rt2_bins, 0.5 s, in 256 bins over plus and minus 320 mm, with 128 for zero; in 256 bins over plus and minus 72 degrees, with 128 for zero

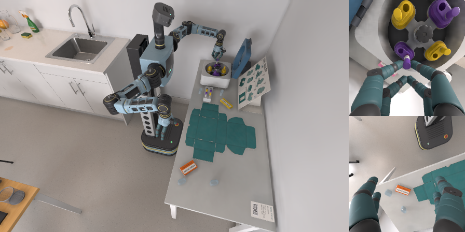R 218 -471 272, 0 0 -100, 34 94 0, 112, tips 19 -66 131, 19 66 131, -19 66 131, -19 -66 131. L 432 469 171, 0 0 -100, -73 -69 0, 10, tips 19 13 130, 19 -13 131, -19 -5 131, -19 6 131. Base. Camera 403 -987 1094, -16 59 -79, 97 25 -1

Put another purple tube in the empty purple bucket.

0 128 128 128 128 128 128 0 128 128 128 128 128 128 128 128 128 128 128 128 128 128 118 128 128 128 255 128 128 128 128 128 128 128 128 128 128 128 128 128 128 128
